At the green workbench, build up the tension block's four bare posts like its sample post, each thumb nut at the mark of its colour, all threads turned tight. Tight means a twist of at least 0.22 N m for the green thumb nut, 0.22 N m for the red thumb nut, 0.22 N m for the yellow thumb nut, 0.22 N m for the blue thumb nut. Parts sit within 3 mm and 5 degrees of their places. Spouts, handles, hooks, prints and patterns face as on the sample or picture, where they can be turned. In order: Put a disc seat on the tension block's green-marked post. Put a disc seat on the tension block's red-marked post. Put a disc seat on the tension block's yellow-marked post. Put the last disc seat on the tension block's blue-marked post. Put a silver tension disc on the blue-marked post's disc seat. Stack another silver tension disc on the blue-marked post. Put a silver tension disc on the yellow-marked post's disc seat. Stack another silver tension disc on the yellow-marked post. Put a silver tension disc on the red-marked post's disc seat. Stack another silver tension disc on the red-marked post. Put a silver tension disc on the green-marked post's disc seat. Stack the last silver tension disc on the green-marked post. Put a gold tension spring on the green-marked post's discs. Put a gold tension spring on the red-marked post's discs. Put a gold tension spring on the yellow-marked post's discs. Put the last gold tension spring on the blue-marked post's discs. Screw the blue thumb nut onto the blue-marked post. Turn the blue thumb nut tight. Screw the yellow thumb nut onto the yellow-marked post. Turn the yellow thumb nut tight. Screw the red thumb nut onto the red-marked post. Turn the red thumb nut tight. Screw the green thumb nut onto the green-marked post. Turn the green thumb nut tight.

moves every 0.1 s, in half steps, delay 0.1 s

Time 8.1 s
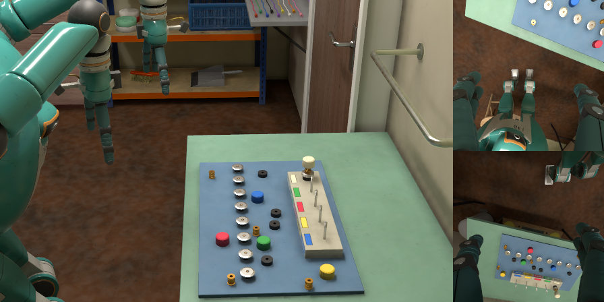C529 R440642512499600500466500594126t500425646i512574647m488574647e408609449 L459644594500600500533500406126t500575645i512426647m488426647e417595655

hold
B505499500
B516495500
B531491500
B544487500
B552485500
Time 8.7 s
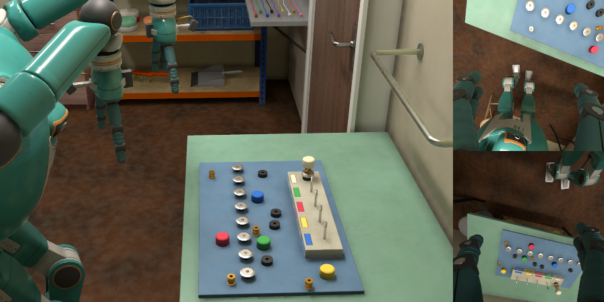C529 R449642512500600500466500594126t500425646i512574647m488574647e414609449 L467644594500600500533500405126t500575645i512426647m488426647e424595655

B552485501
B546487501
B535490500
B521494500
hold
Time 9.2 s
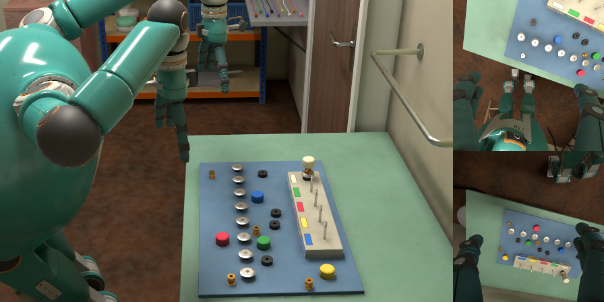C529 R476642514499600500466500594126t500425646i512574647m488574647e441609451 L494645596499600500533500406126t500575645i512426647m488426647e451595657

hold
hold
hold
hold
hold
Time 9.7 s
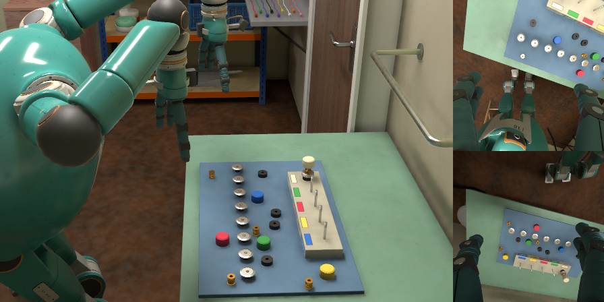C529 R475642514500600500466500594126t500425646i512574647m488574647e443609451 L494644596500600500533500406126t500575645i512426647m488426647e452595657

hold
hold
hold
hold
hold
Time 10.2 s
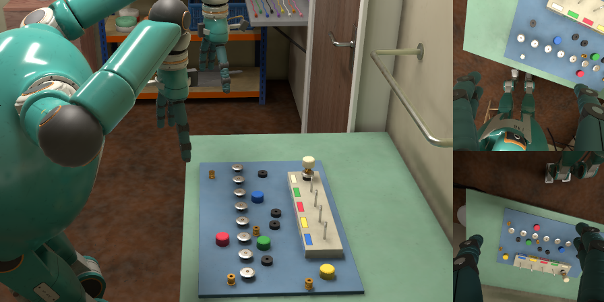C529 R475642514500600500466500594126t500425646i512574647m488574647e443609451 L494644596500600500533500406126t500575645i512426647m488426647e452595657

hold
R500502500
hold
R502504501
R504504501502500501500
R504506501e504508500
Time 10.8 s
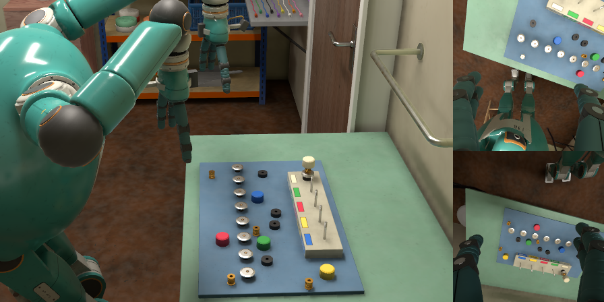C529 R476643514499600500466500594126t500425646i512574647m488574647e443609451 L494644596500600500533500406126t500575645i512426647m488426647e452595657

R504508501502500501500e507512498
R503508503502500501500e506510500
R503508503e504508500
R505510504502502501500e508510501
R507510505504500501500e505510498
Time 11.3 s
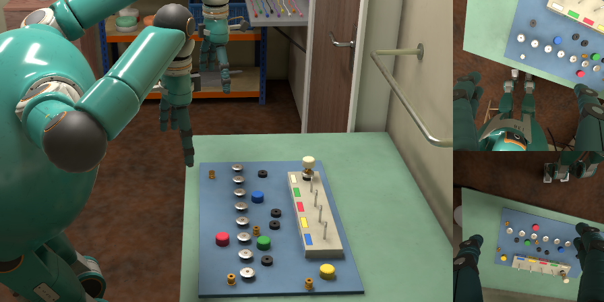C529 R477645515499600502466498594126t500425646i512574647m488574647e444611451 L494644596500600500533500406126t500575645i512426647m488426647e452596657

R507512505504500501500e504508500
R507512505e508510501
R508512507502500501500e510510502
R508514507504500501500e510512502
R508514507e510512502
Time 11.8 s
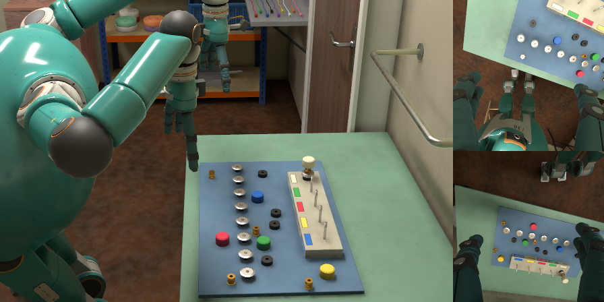C529 R479648516497600504466495594126t500425646i512574647m488574647e446614451 L494644596500600500533500406126t500575645i512426647m488426647e452595657

R510514508502500501500e514512503
R510516508502500501500e514512503
R511514511504498501500e512510502
R511516511e512510502
R510516512502500501500e516512504
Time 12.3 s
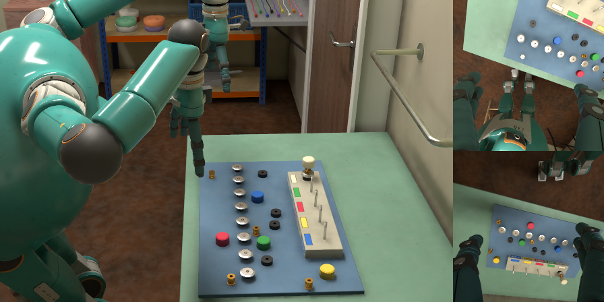C529 R481652519496600507466492594126t500425646i512574647m488574647e450617452 L494644596500600500533500406126t500575645i512426647m488426647e452595657

R512514513502500501500e517508506
R512514513502498501500e517508506
R512514513e517508506
R512512513e518506509
R512512513500498500500e518504509
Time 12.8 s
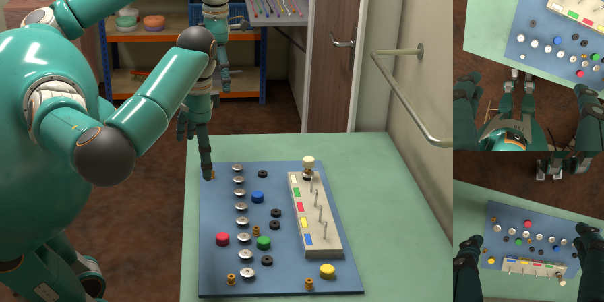C529 R484656522495600508465491593126t500425646i512574647m488574647e454619453 L494644596500600500533500406126t500575645i512426647m488426647e452595657

R513512516e519506507
R513512516e518502509
R512512513e516502508
R512510513499498502500e516498508
R512508513e517496511
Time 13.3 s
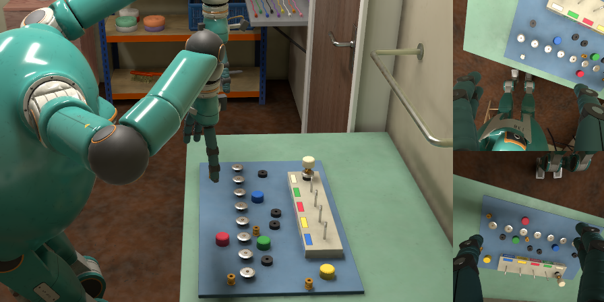C529 R488659526495600508464491593126t500425646i512574647m488574647e459620456 L494644596500600500533500406126t500575645i512426647m488426647e452595657

R512508513e515496510
R512508513499500497500e515498510
R511508511e512496509
R511506511498498499500e512492509
R511504511e515492512
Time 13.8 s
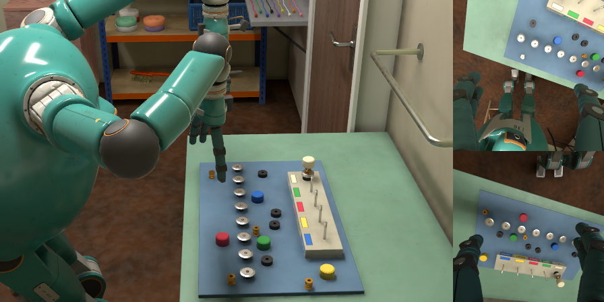C529 R491662529495600507464492593126t500425646i512574647m488574647e463618459 L494644596500600500533500406126t500575645i512426647m488426647e452595657

R511504511498500499500e513490511
R510504508e507486509
R509502505498500499500e504486506
R509502505497500497500e506488507
R509502505e504488506
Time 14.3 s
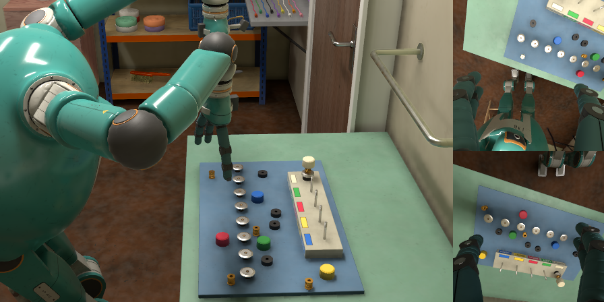C529 R494663531496600505463494593126t500425646i512574647m488574647e466616461 L494644596500600500533500406126t500575645i512426647m488426647e452595657

R507502505498502499500e504488506
R507502503498502499500e504490506
R507500503499500497500e502490505
R506502502499500497500e502488507
R506500500496502499500e502488505
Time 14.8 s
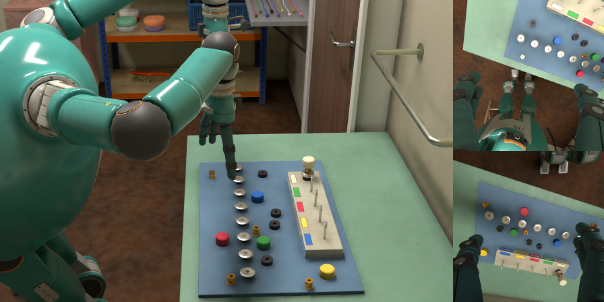C529 R496663532498600503464496593126t500425646i512574647m488574647e467613463 L494645596500600500533500406126t500575645i512426647m488426647e452595657

R504498500e502490505
R504500501498500499500e501492503
R504500500499500497500e499492502
R504500500e499494502
R503500499498502499500e499494502
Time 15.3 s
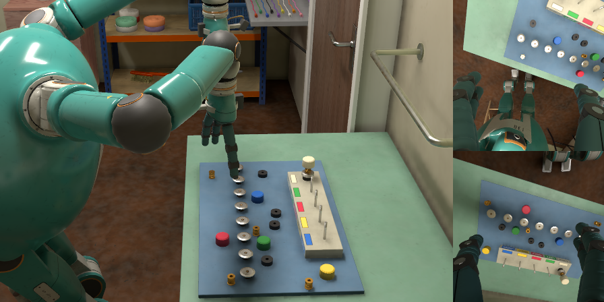C529 R497663532499600501465499594126t500425646i512574647m488574647e467610464 L494644596500600500533500406126t500575645i512426647m488426647e452595657

R503500499e499494502
R502498501e498494499
R502498501501500498500
R502500501
hold
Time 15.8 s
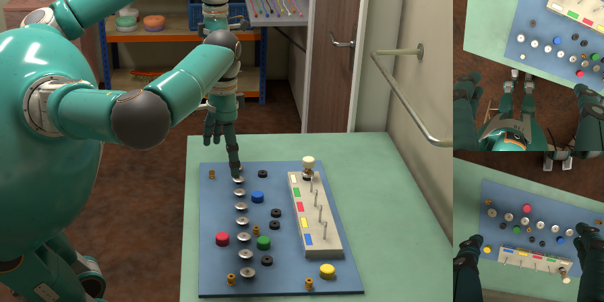C529 R498663532500600501465500594126t500425646i512574647m488574647e467609464 L494644596500600500533500406126t500575645i512426647m488426647e452595657

hold
R501500498
hold
hold
R501502503498502499500t500501500i500499500m500499500 L492500510
R505506504t500510500i500490500m500490500 L482500521
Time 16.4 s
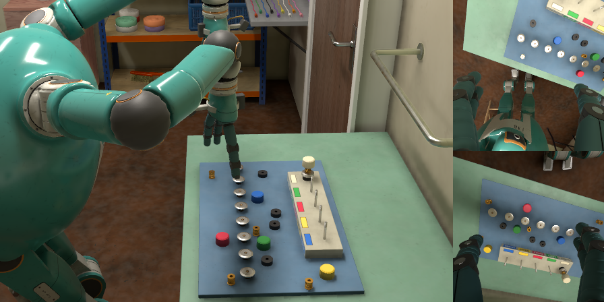C529 R498663532500600500466500594126t500425646i512574647m488574647e467609464 L494644596500600500533500406126t500575645i512426647m488426647e452595657

R506508507t500512500i500488500m500488500 L470500536
R508510507t500511499i500489499m500489499 L462500544
R512514509t500508499i500490499m500490499 L461500547
R515520512t500506500i500489500m500489500 L459500547
R519522513t500506500i500488500m500488500e518500515 L459500547
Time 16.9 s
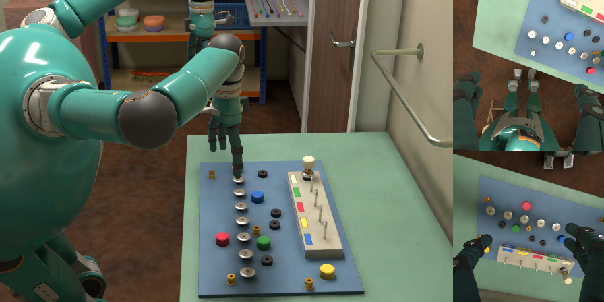C529 R500666534500600500466500594100t500440645i512557646m488557646e470609466 L485644607500600500533500406126t500575645i512426647m488426647e447595669

R520524516t500506500i500488500m500488500 L461500547
R520524516t500507500i500488500m500488500 L461500547
R522528517t500508500i500488500m500488500 L459500547
R523528517t500509500i500488500m500488500 L459500547
R523528517t500509500i500488500m500488500 L459500547e460500545
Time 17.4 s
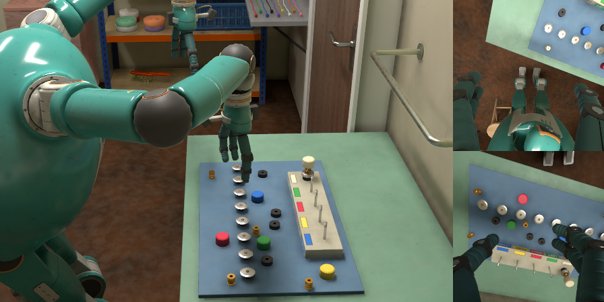C529 R506673538500600500466500594073t500450646i512540647m488540647e475611470 L473644620500600500533500406126t500575645i512426647m488426647e438595683

R521528518t500509500i500488500m500488500 L459500547e456498543
R521528518t500509500i500488500m500488500 L459500547e454502545
R521528518t500511500i500495500m500495500 L461502547e453502540
R523528517t500512500i500495500m500495500 L461500547
R523528517500500500500t500512500 L459498547
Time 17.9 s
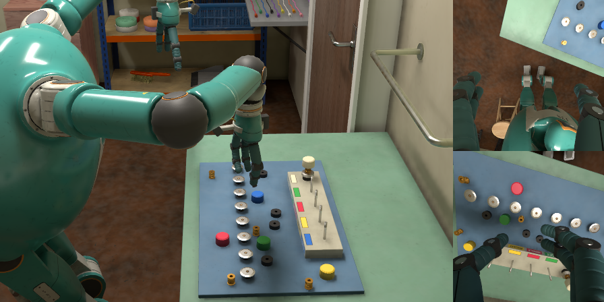C529 R512681543500600500466500594044t500464646i512525647m488525647e481614475 L462644632500600500533500406126t500575645i512426647m488426647e426595695

R522530517t500503499i500496499m500496499 L459502547
R522528517t500512496i500489497m500489497 L460500545
R521528518t500502500i500499500m500499500 L459500547
R523526519t500512497i500494498m500494498 L459500547
R523528517t500499502i500505502m500505502 L462500546
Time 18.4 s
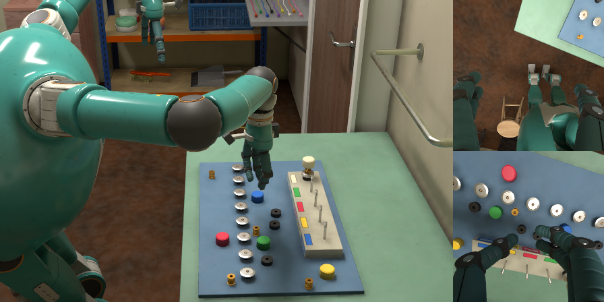C529 R518689548500600500466500594025t500476644i512518645m488518645e487618481 L451644645500600500533500406126t500575645i512426647m488426647e411598705

R522528517 L469500538
R522528517t500496502 L478500526
R522528517 L489500513
R522530517i500501500m500501500
R522530517
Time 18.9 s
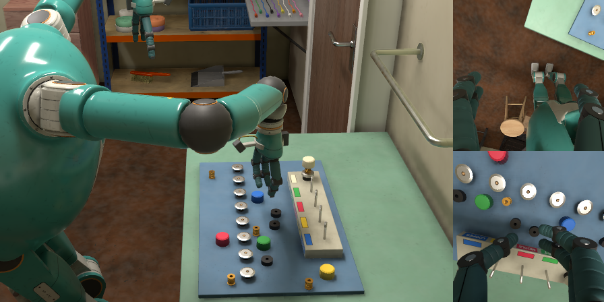C529 R524696553500600500466500594029t500476645i512522647m488522647e492623487 L444644652500600500533500406126t500575645i512426647m488426647e399600710

R522528517
R520528516
R518528515
R517524513e511508521
R513520511
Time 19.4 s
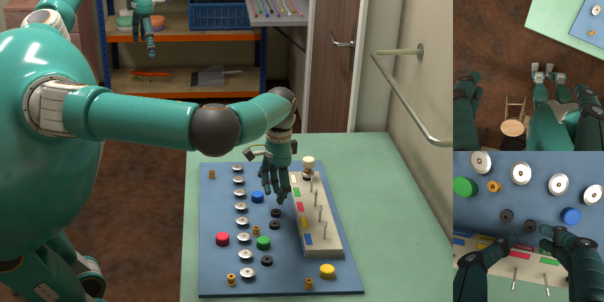C529 R529704557500600500466500594029t500476645i512523647m488523647e495628493 L445644652500600500533500406126t500575645i512426647m488426647e399600710

R510516508
R509514505
R505512504
R503508503
R502504501500502500500
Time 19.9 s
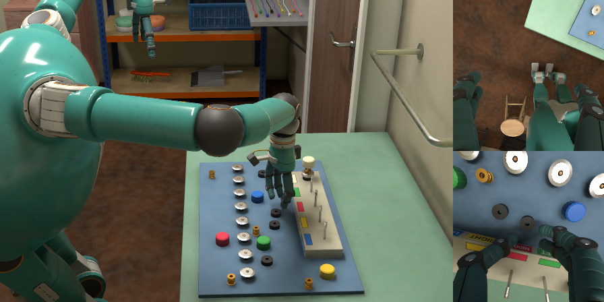C529 R532708559500600500466500594029t500476645i512523647m488523647e497630496 L445644652500600500533500406126t500575645i512426647m488426647e399600710

hold
hold
R493508495
R488518491
R488528491
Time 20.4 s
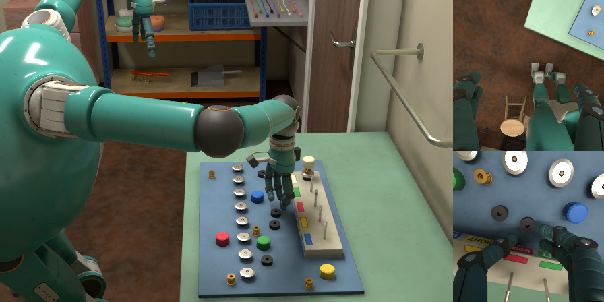C529 R531710558500600500467500594029t500476645i512523647m488523647e497630496 L445644652500600500533500406126t500575645i512426647m488426647e399600710

R492532493t500503500i500497500m500497500
R495526496t500503499i500497499m500497499
R498516499t500502500i500498500m500498500
Rt500503499i500498499m500498499
Rt500499500i500501500m500501500
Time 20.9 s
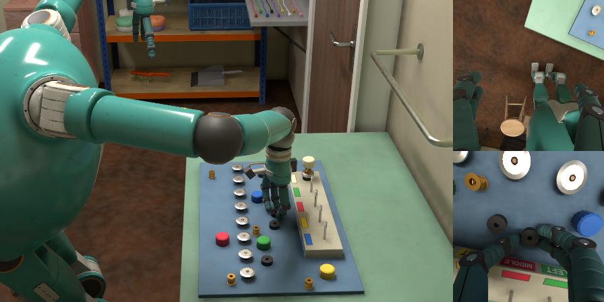C529 R529716557500600500467500594024t500479645i512520646m488520646e497633495 L445644652500600500533500406126t500575645i512426647m488426647e399600710

Rt500502499i500498499m500498499
Rt500505499i500495499m500495499
Rt500502501i500498501m500498501
Rt500502501i500497501m500497501
Rt500497501i500497501m500502501
Ri500495500
Rt500501500i500499500m500499500
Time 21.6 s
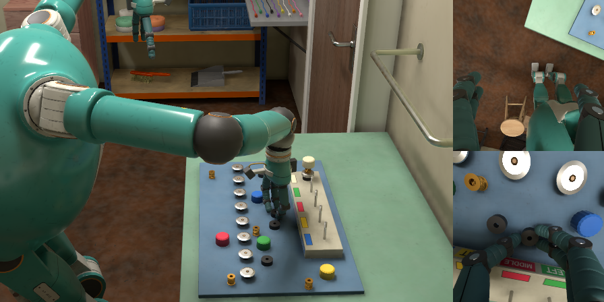C529 R529716557500600500467500594020t500480646i512516647m488518647e497633495 L445644652500600500533500406126t500575645i512426647m488426647e399600710

Rt500506499i500497499m500495499
Rt500509497i500495498m500492498
hold
R500500500t500506498i500494498
R500492500
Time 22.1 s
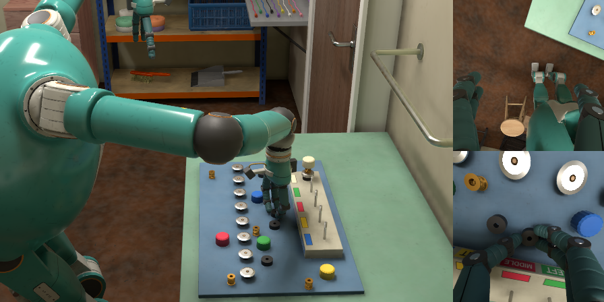C529 R529716557500600500467500594016t500483645i512515647m488516647e497633495 L445644652500600500533500406126t500575645i512426647m488426647e399600710

R502480501500498500500
R515462510500492500500i500495498
R532448523500484500500
R551438536500474500500
R563434543500468500500
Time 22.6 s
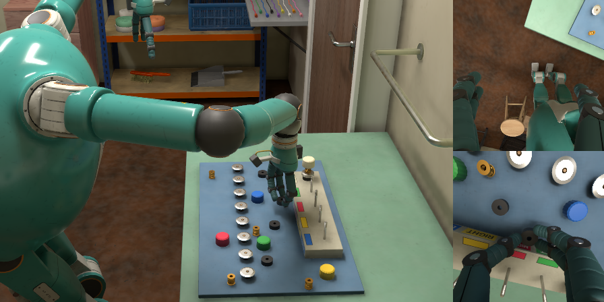C529 R534707560500600500459500591016t500482645i512515646m488516647e497631497 L445644652500600500533500406126t500575645i512426647m488426647e399600710

R569436545500466500500
R567444544500466500500
R553470537500472500500
R537494527500478500500
R521508512
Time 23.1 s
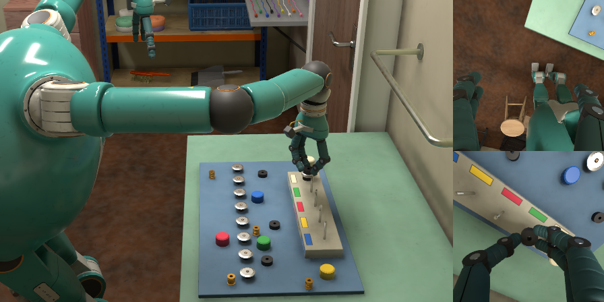C529 R551694572499600500434500575016t500482645i512515646m488516647e502628515 L445644652500600500533500406126t500575645i512426647m488426647e399600710

R507510503
R500508500501500498500
hold
hold
R502504501
